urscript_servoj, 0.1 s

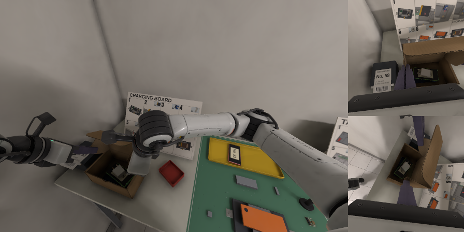R joints 77 22 -76 119 -121 87 21, 436 31 1002, 39 30 -87, 89 -36 28, 0. L joints 40 45 -28 114 -121 81 8, 547 191 1001, 52 -36 -77, -57 -82 0, 2. Torso joints 396. Base. Head -18 35. Camera 154 -27 1382, 78 -25 -57, -31 -95 0
servoj([1.3433, 0.3794, -1.3264, 2.0697, -2.1107, 1.5190, 0.3629]) # right
rq_move(255) # right
servoj([0.6956, 0.7837, -0.4966, 1.9931, -2.1144, 1.4162, 0.1333]) # left
rq_move(251) # left
set_torso([0.396])
set_base([0.000, 0.000, 0.0000])
set_head([-0.3124, 0.6097])

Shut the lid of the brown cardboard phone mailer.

servoj([1.3335, 0.3677, -1.3400, 2.0781, -2.1302, 1.5194, 0.3824]) # right
servoj([0.5595, 0.8382, -0.4323, 2.0564, -2.1283, 1.2707, 0.1172]) # left
rq_move(255) # left
set_base([0.000, 0.000, -0.0001])
set_head([-0.3108, 0.6100])
